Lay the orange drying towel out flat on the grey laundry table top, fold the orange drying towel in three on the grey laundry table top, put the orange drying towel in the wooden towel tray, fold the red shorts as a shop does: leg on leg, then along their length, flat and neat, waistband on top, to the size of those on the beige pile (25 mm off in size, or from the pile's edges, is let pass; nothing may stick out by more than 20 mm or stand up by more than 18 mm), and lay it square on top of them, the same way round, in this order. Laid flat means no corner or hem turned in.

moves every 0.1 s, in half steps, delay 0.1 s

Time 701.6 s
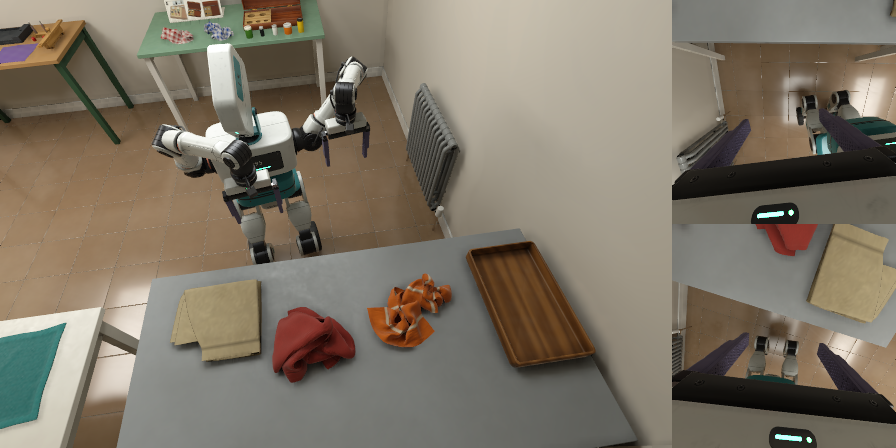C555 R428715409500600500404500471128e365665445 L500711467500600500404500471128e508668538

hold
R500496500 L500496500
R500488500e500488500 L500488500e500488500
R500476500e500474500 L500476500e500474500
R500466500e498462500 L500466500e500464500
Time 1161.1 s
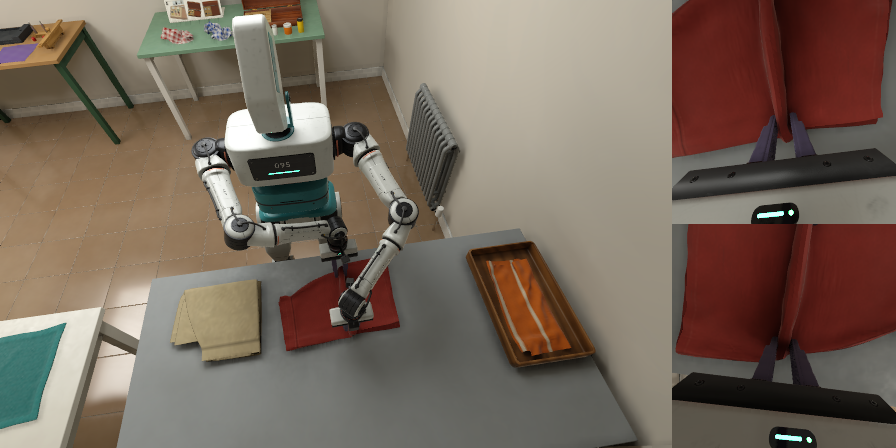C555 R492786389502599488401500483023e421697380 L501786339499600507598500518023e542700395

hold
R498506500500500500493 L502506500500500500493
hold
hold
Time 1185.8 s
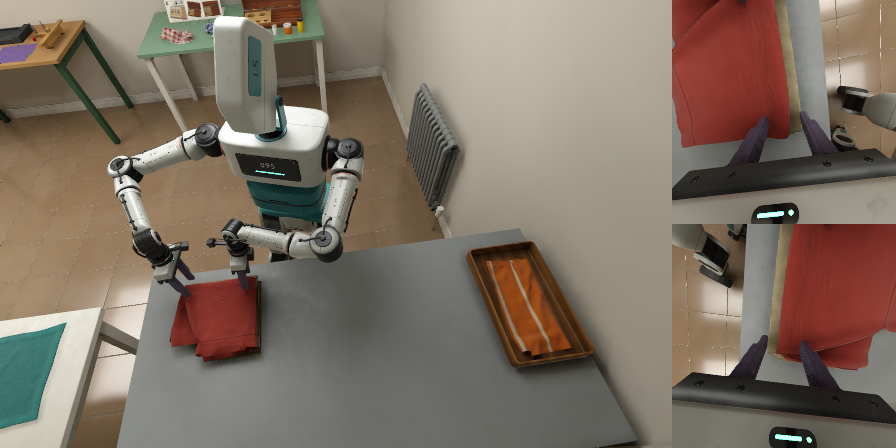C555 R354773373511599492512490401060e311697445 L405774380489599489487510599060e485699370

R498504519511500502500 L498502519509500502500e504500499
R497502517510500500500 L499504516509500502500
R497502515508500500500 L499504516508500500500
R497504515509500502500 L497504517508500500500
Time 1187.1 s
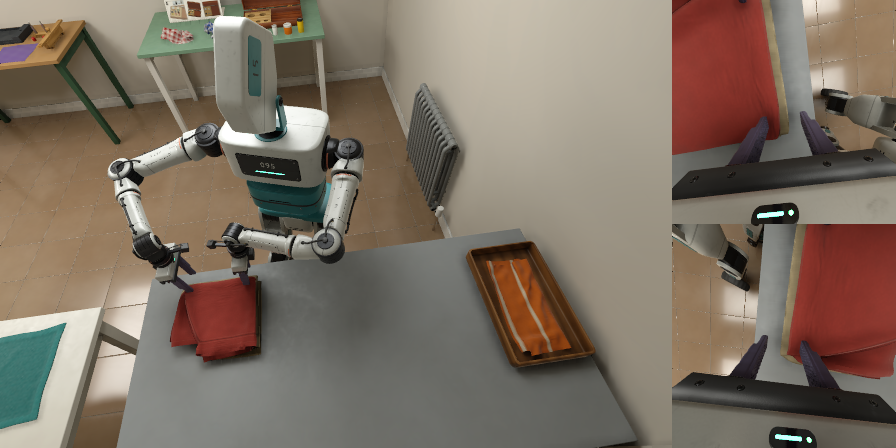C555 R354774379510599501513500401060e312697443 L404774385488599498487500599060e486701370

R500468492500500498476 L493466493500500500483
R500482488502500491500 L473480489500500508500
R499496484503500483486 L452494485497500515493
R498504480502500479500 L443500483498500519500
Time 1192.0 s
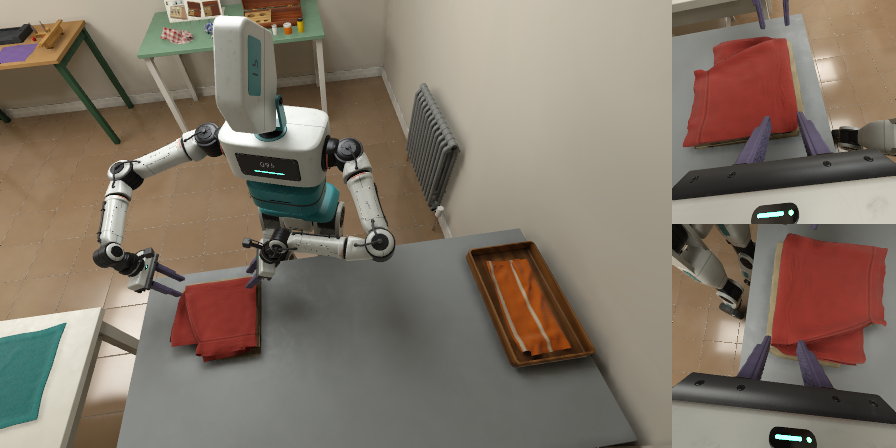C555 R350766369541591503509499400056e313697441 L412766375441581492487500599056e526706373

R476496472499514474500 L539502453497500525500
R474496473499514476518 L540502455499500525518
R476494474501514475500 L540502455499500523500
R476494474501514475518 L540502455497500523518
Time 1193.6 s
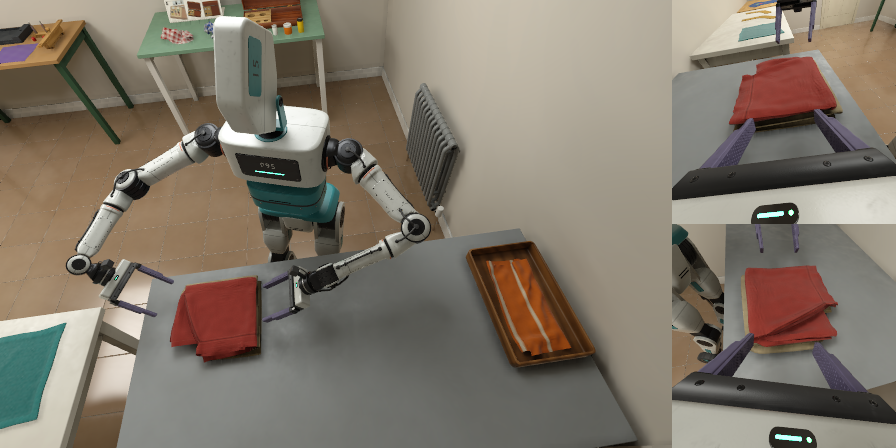C555 R341764360569570483476501403110e312701445 L426766354417555489487500599110e548706385

R519500533506530507500 L465500509501500494500
R519500533506530509500 L465500507501498494496
R519502535504530509500 L465498507501498494500
R519502535504530507500 L463498510501500494500
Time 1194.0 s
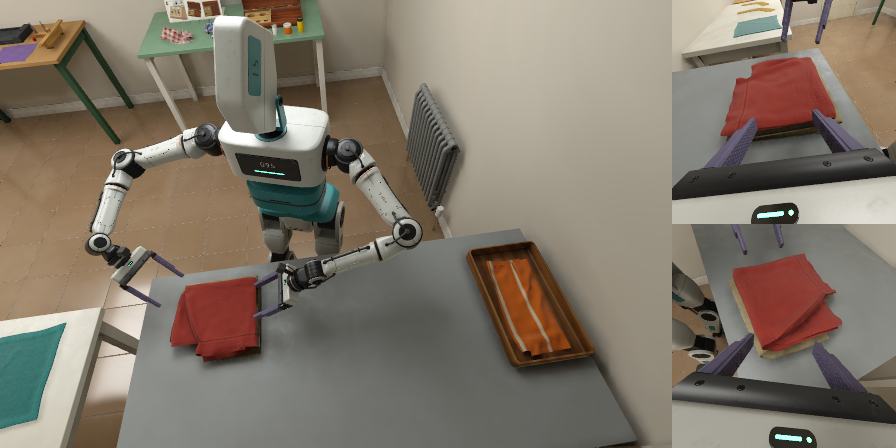C555 R344764366560575472456502410110e308697458 L419766356420558489487500599103e543706382

R519502535506530507500 L463500510501500494500
R519500533506530507500 L465500507501500494497
R519502533506530507500 L465500507501500494500
R521504532506528507500 L465500507501500496497
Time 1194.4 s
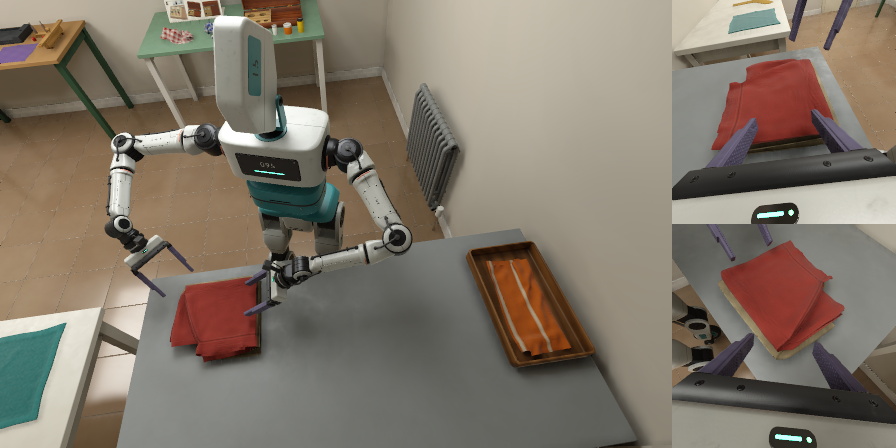C555 R348764374547579462436501423110e307691471 L411766358422562490487500599100e535708378

R528508527505528505500 L467500507501500496500
R535512521505528503500 L469504506501500496496
R537514519507526503500 L471504506499500496500
R536514517507526503500 L471504508499500496497
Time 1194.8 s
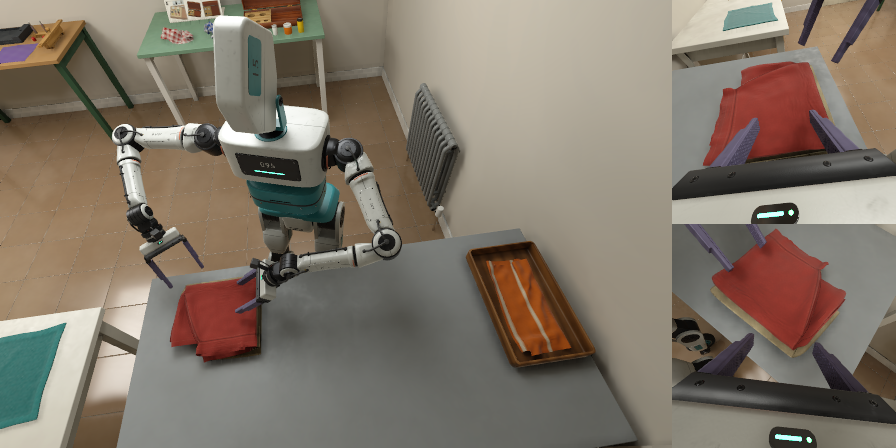C555 R355766380533583455420500441110e307688477 L402766359425565490487500599093e526710375

R538516517506526501500 L473504506501500496500
R539516519504526501500 L470506504501500496497
R537516519504528501500 L470504504
R537516519504528501500 L471504506500500498496
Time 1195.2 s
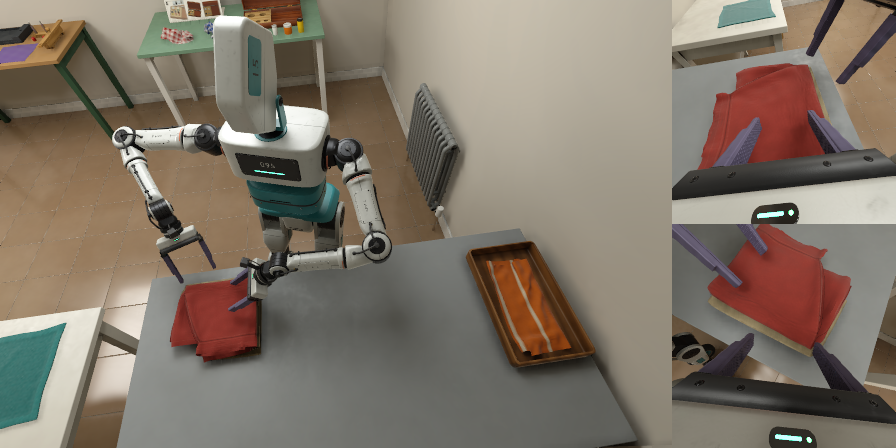C555 R364770384523585453409501458110e307691474 L396767361427568490487500599087e519711373

R536514517505526503500 L471504508499500496500
R538516517507526503500 L471504506501500496497
R538516515506528501500 L470504504501500496500
R536516515504526501500 L474506503
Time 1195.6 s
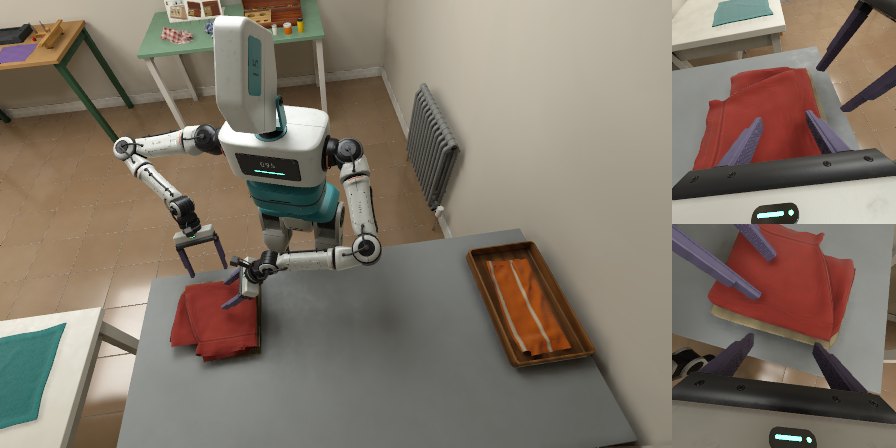C555 R371773388513587453403500474110e308696468 L390768362429569491487500599080e513712372

R522516510502516502500 L480508504500500498500
R509520502e504512481 L490512502
R501522496 L496512501
R501522494 L498514498e496500499
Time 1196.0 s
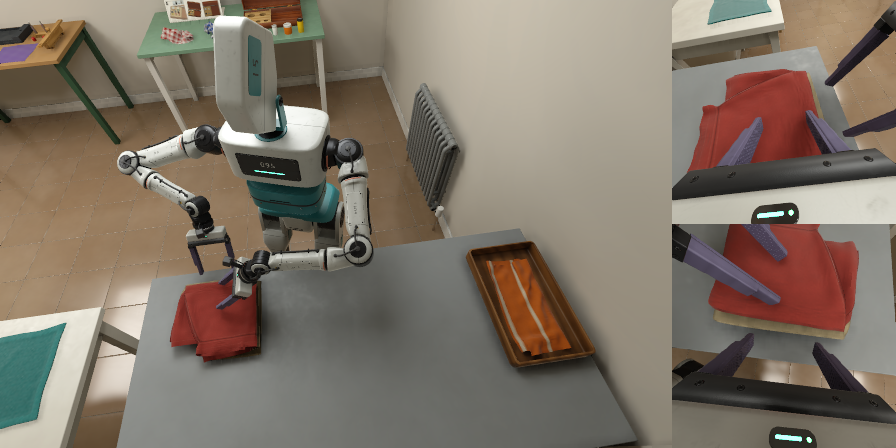C555 R376777390506588453401500487110e309703460 L386770363430571491487500599080e508713372

R499522496 L498514498
R499520496 L496512501
R502514498 L498508500
hold
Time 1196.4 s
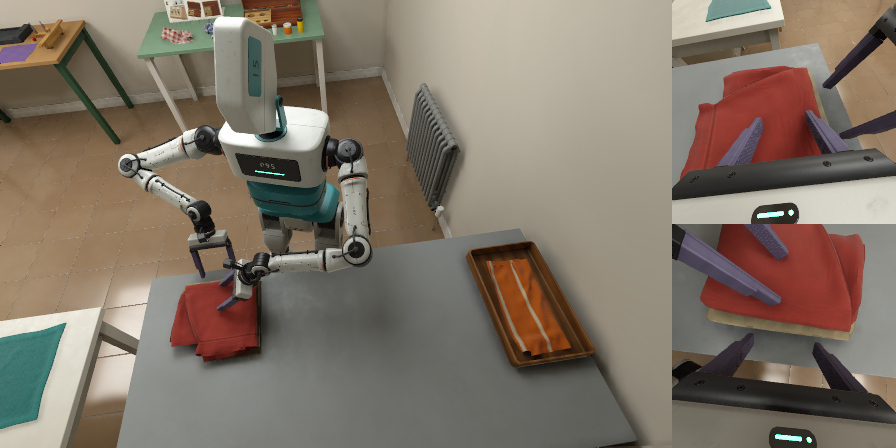C555 R376782389506588453401500487110e310705459 L385773363430571491487500599080e507714372

R500500500 L500500500
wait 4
R500498498
hold
R500500498
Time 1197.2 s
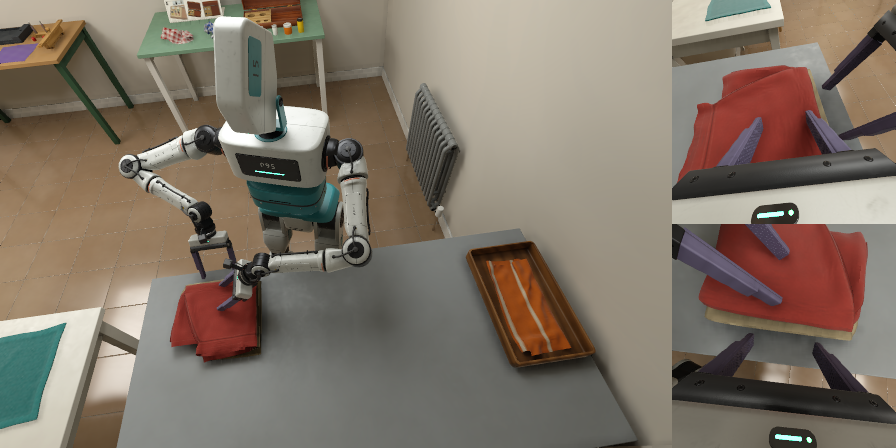C555 R376782388506588453401500486110e310705459 L385773363430571491487500599080e507714372

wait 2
R502500498 L500502500
R501500496 L500506500
R501500494 L500508500
R501500494 L500506500
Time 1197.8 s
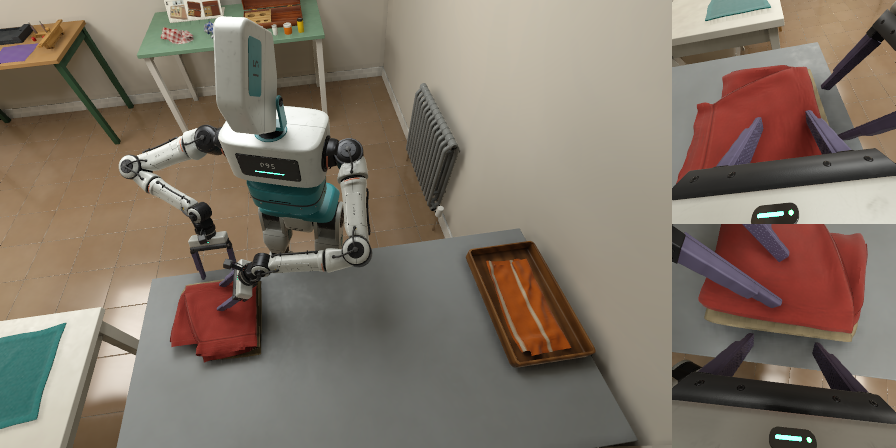C555 R376782388506588453401500486110e310706459 L385774363430571491487500599080e507714372

R501500494 L500506500
R501500494 L500508500
hold
hold
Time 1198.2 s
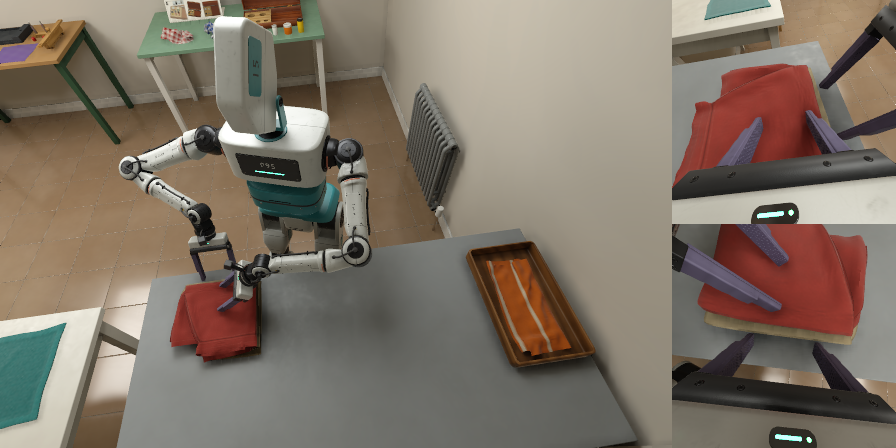C555 R377782386506588453401500486110e310706457 L385775362430570491487500599080e507715372

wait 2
R500500498
R499500496
R501500494
hold
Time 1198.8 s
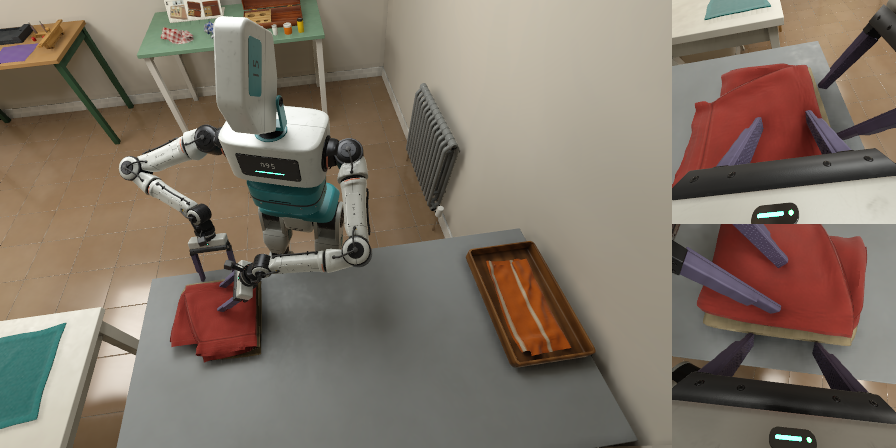C555 R377782386506588453401500486110e311706457 L385775362430570491487500599080e507715372

R499500496
R499500494
R500500492
hold
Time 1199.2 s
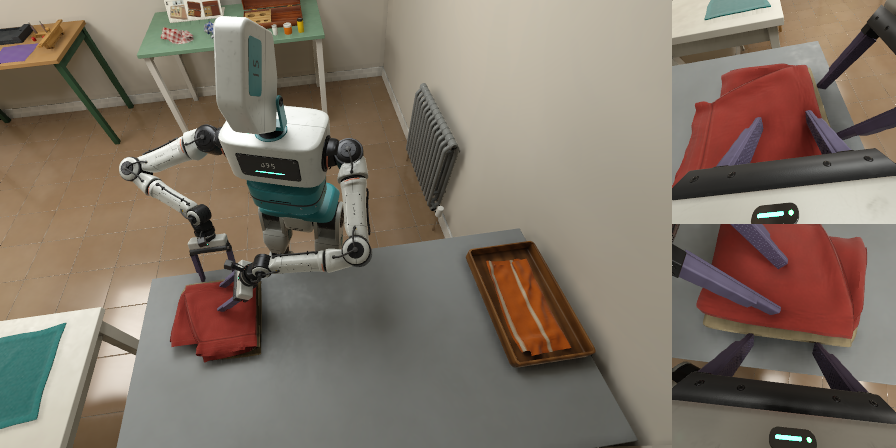C555 R377782385506588454401500486110e311706457 L385775363430570491487500599080e507715372

R500502490
R500502490
R500502488
R500502488
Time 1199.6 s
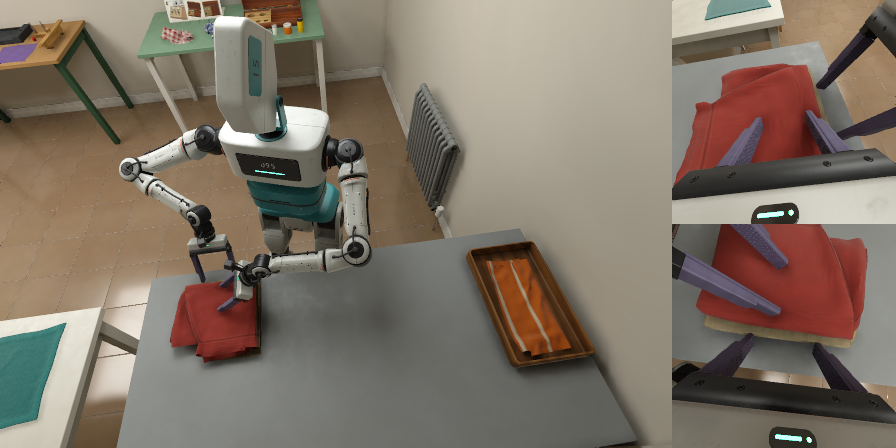C555 R377782384506589454401500486110e311707456 L385775362430570491487500599080e507715372

R500502490
hold
hold
R500500500 L502498502
R497498507 L503492504
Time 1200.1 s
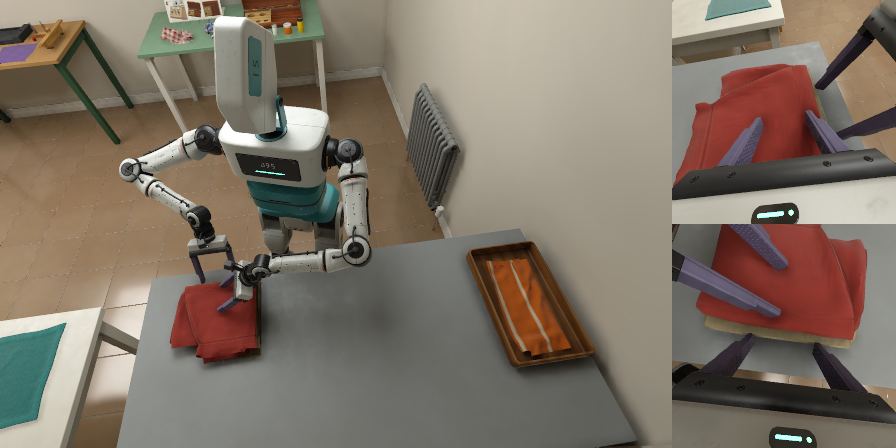C555 R377782384506588454401500486110e311707455 L385774362430570491487500599080e507715372

R497498515500502500500 L502486502
R498496519 L502482500
R499498516 L502482500
R497498515 L504484501500500500504
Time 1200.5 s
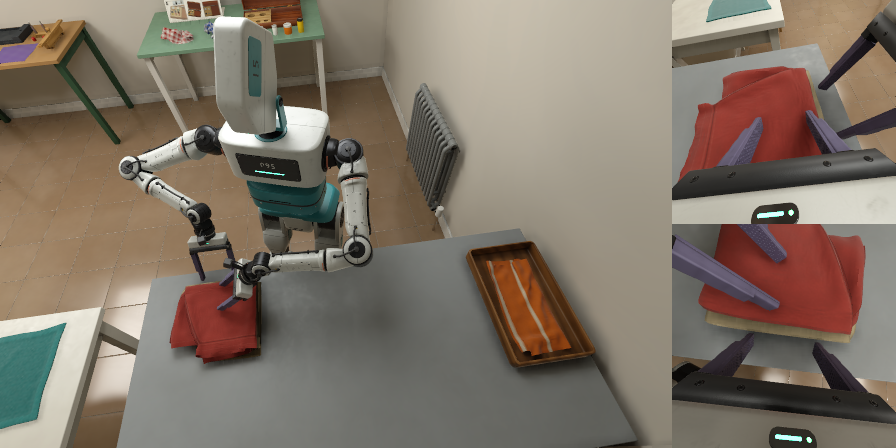C555 R376781387506588454401500487110e310706458 L386771363430571491487500599080e508713372

R496492509500498500500 L520488498500500502500
R493486504500496500500 L538492496499500506509
R492482502502494500500 L546496497500500508500
R492484502502494500500 L546496497500500508504
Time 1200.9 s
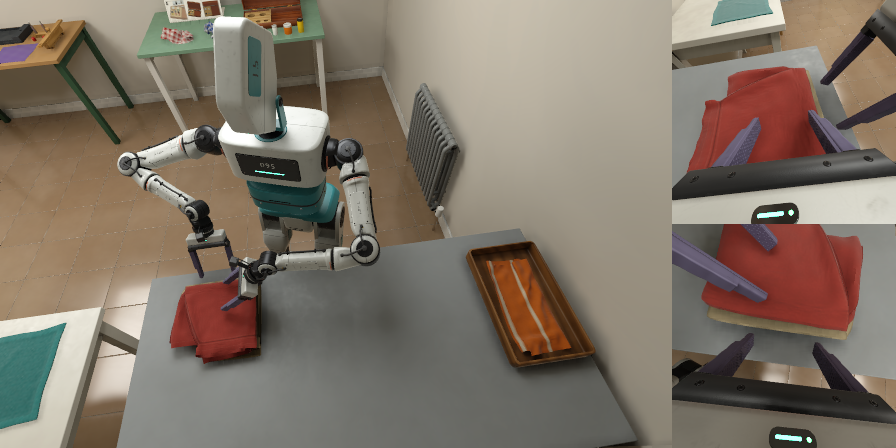C555 R375779389507588454401500485110e310704460 L392769362428569490487500599089e513712372

R492484500500494500500 L546494497499500506500
R492484500500494502500 L546496497499500506504
R492484502502496502500 L546496497499500506500
R492484502502496500500 L546496497500500508504
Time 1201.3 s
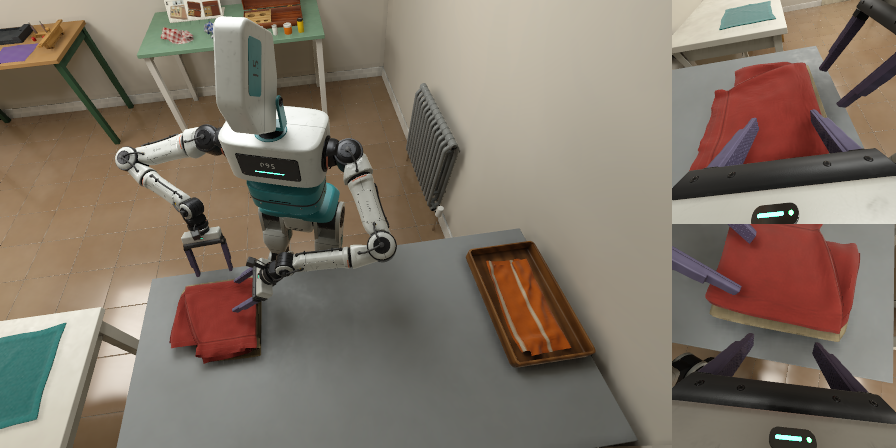C555 R373775389509589455402500481110e308700463 L402768361424565490487500599097e525713375

R490484502502494500500 L544496497500500508500e550486516
R492484502502494500500 L544496497499500506505
R492484500500496500500 L546494495497500507500
R492484500500496500500 L546496497499500506504
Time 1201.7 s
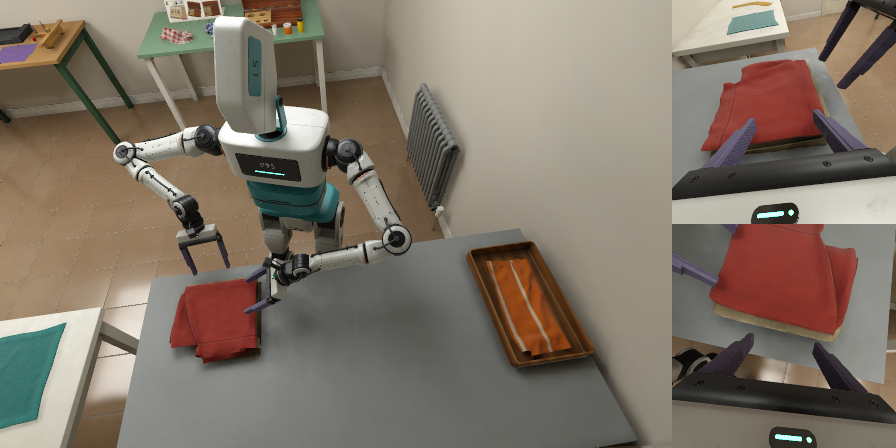C555 R371772389511589457403500477110e308697465 L412767361421560489486500599106e536710379

R492484502502494500500 L546496497499500506500
R492486502502494502500 L540494496500500508500
R494492499 L526498497
hold
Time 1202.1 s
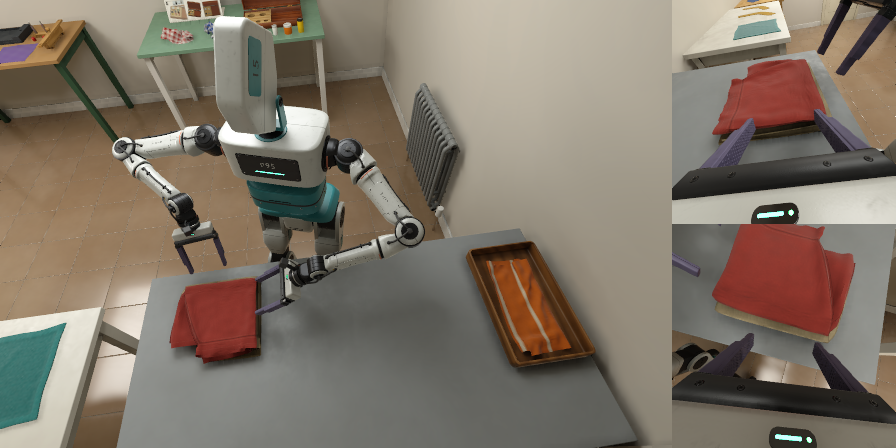C555 R370768389512590458404500473110e307694468 L422766360418556488486500599110e547706384

R500500500
hold
hold
L506498499499502506500
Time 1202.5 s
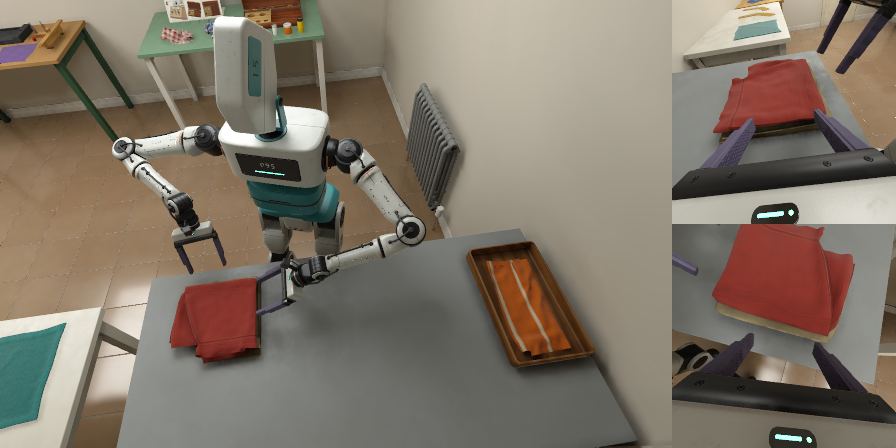C555 R370768389512590458404500473110e307694468 L422766360418556489486500599110e547706384

L514498497498502511500
L517496494498500513500
L515496493499500515500
L514498489497500513500
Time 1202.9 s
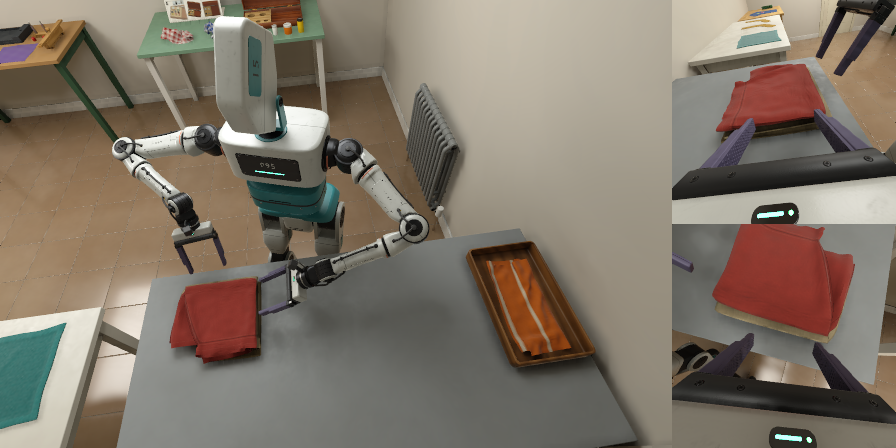C555 R370768389512590458404500473110e307694468 L424765359414549489487500599110e549705385

L516496490497500513500
L517496492499500515500
L517496494499500515500
L515496493497500513500
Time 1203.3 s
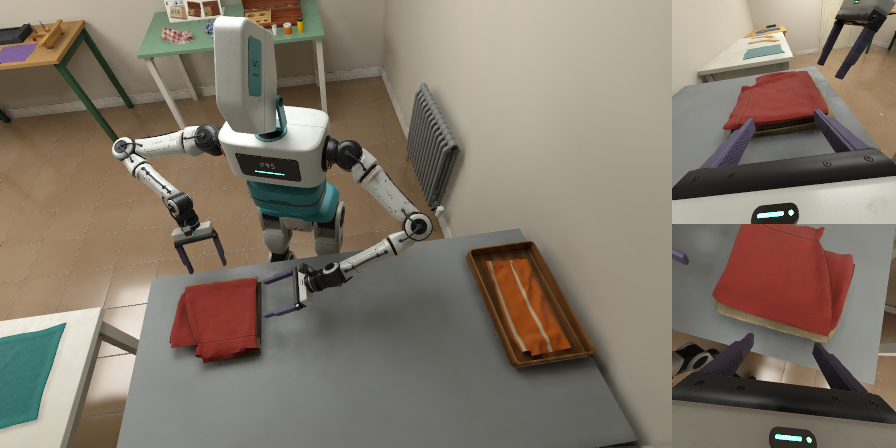C555 R370768389512590458404500473110e307694468 L428764357408538488487499599110e555717396

L517496492497500513500
L515496493497500515500
L515496493499500515500
L509498496500500508500
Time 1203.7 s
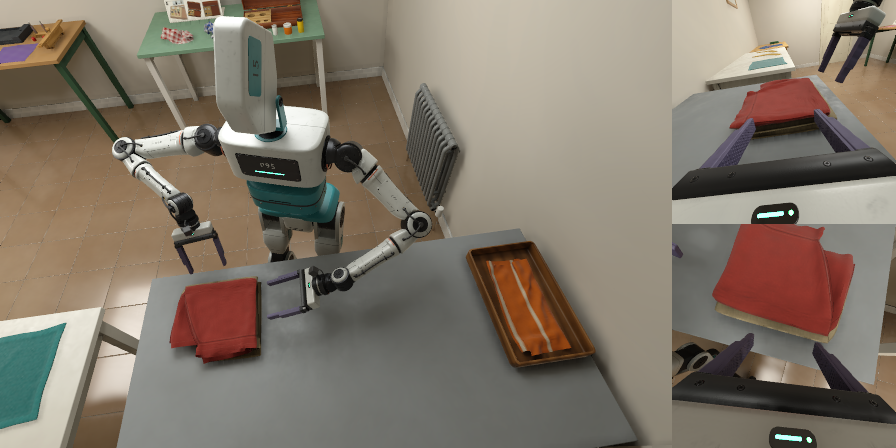C555 R370768389512590458404500473110e307694468 L431764355405530488487500599110e556723403

hold
hold
hold
R479488498502498500500 L516488509499496496500
R460474496502496502500 L534476516501494494500
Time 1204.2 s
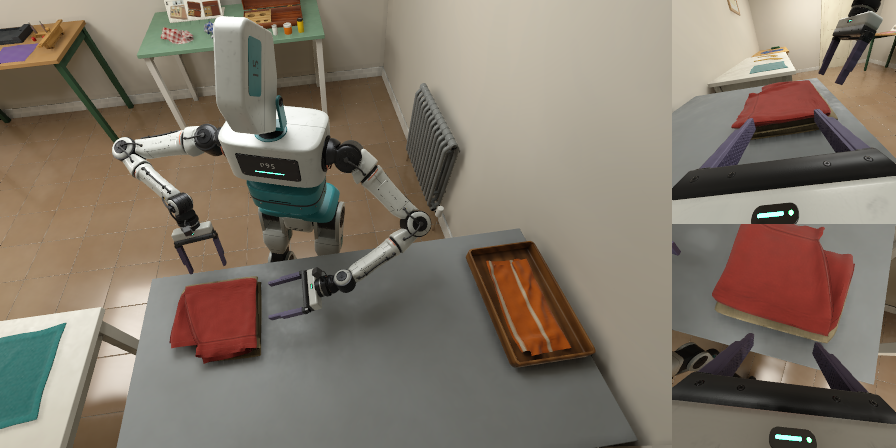C555 R370768389512590458404500473110e307694468 L432763355405528487487500599110e556725405

R452468496502496502500 L542470516502494491500e542438508
R454468495504496501500 L540472516502494491500e538436506
R454470495504496501500 L540472516502494491500
R454470495504496501500 L540474516502494491500
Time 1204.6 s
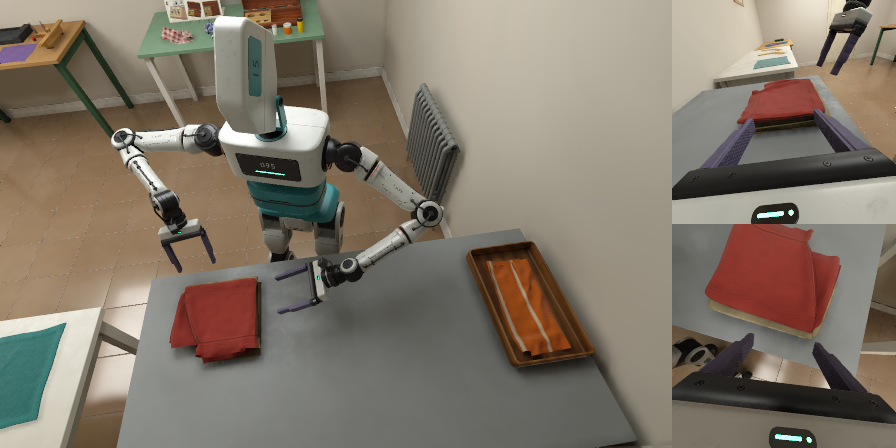C555 R359761388512591461405500470110e307688475 L442757359408534483481500598110e566710408

R454470497504496501500 L540472516502494491500
R454470497502496502500 L538472517502494491500
R456468495502496502500 L538474517502494491500
R454468495505496503500 L538474517502494491500
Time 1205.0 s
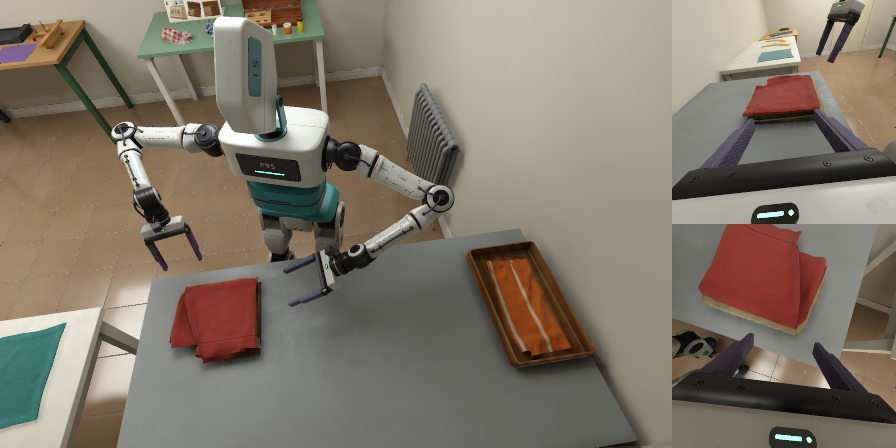C555 R349755387513592464406500467110e308686479 L450751362411541478476500597110e573698414

R454470495505494503500 L538472517502496491500
R456470495 L540472518502496491500
R456468495502496502500 L540472516502494491500
R458472496504496501500 L536476515502494491500
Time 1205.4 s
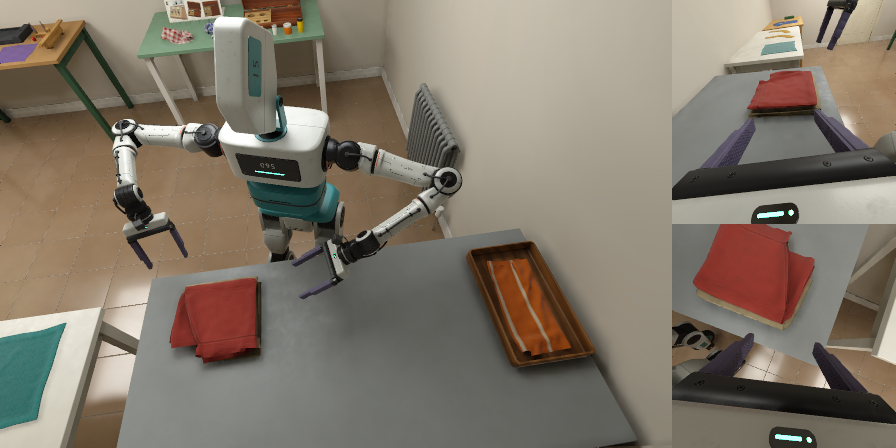C555 R339748386513593467407500463110e308685480 L460745366415547475472500596110e577688423

R473484497 L520486510
hold
L500500500500500500500
hold
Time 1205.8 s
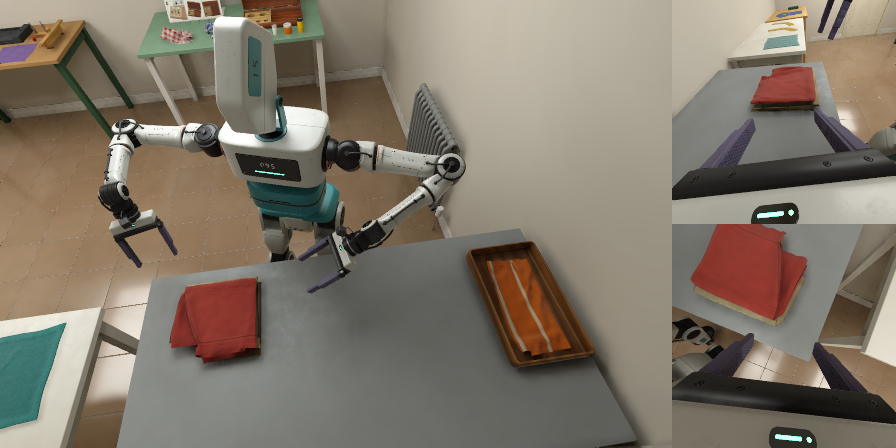C555 R335745386514594469408501462110e308685480 L463742368417550474470500595110e578685426

hold
hold
hold
E507498
E528493
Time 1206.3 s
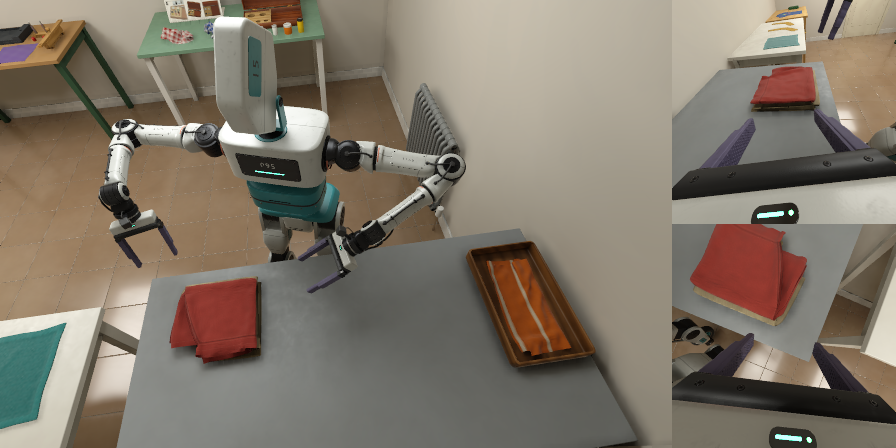C555 R335745386513594468408500462110e308685480 L463742368417550474470500595110e578685426

E560485
E593477
E620470
E636466
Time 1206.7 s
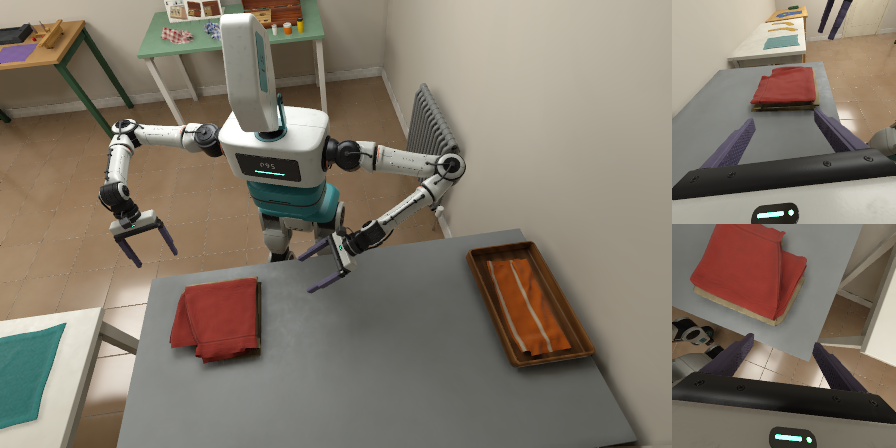C555 R335745386513594468408500462110e308685480 L463742368417550474470500595110e578685426

E639465
E628468
E605474
E571482
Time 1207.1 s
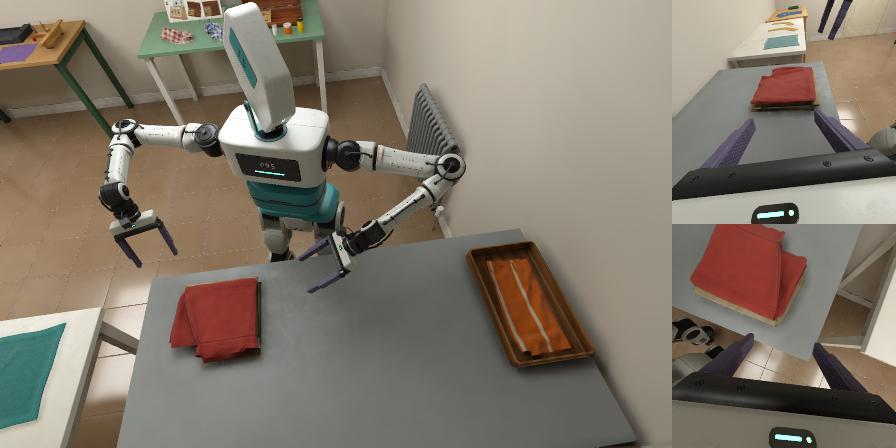C555 R335745386513594468408500462110e308685480 L463742368417550474470500595110e578685426

hold
hold
hold
hold
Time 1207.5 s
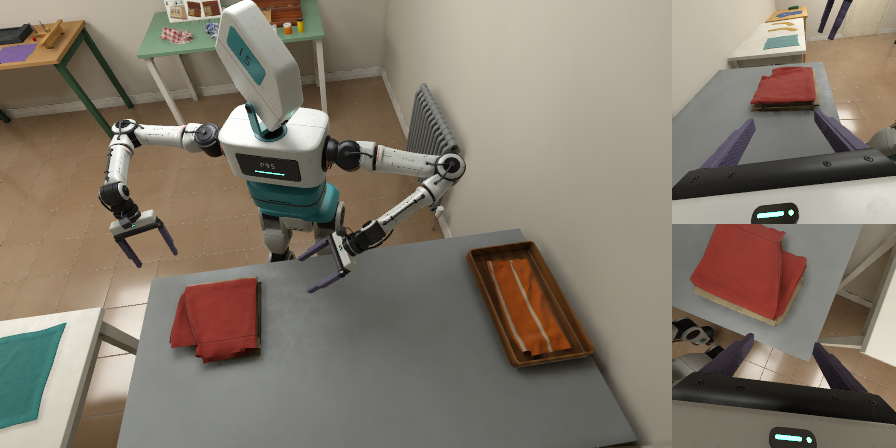C555 R335745386513594468408500462110e308685480 L463742368417550474470500595110e578685426

hold
hold
hold
hold
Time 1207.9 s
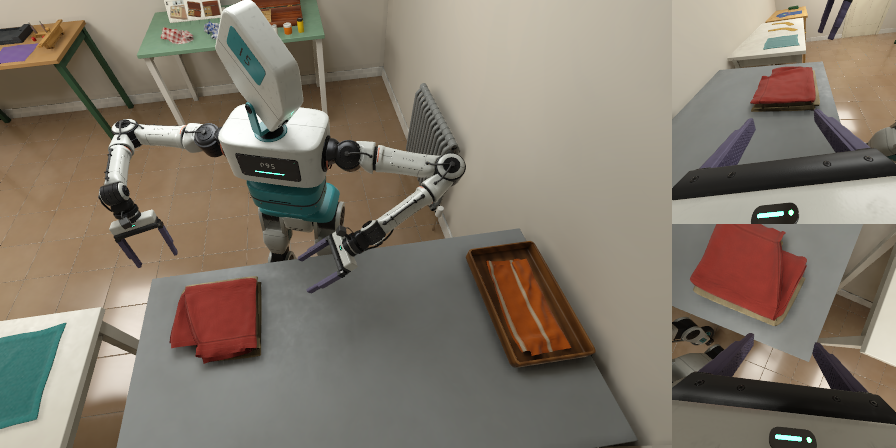C555 R335745386513594468408500462110e308685480 L463742368417550474470500595110e578685426

hold
hold
hold
hold
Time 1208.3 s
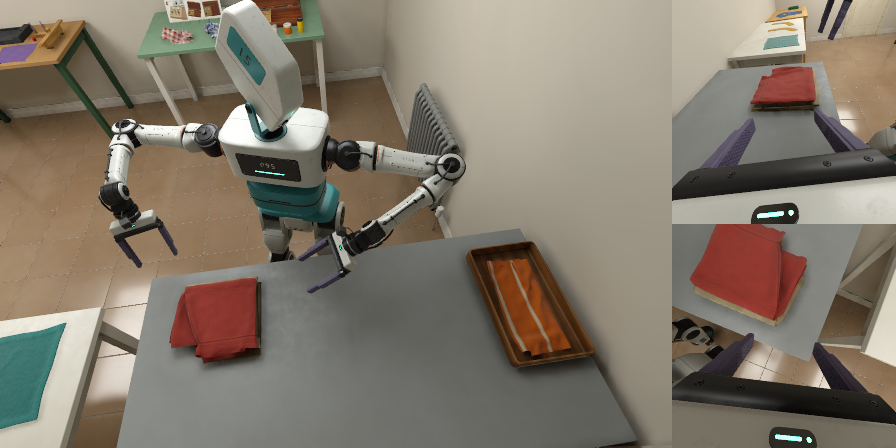C555 R335745386513594468408500462110e308685480 L463742368417550474470500595110e578685426

done
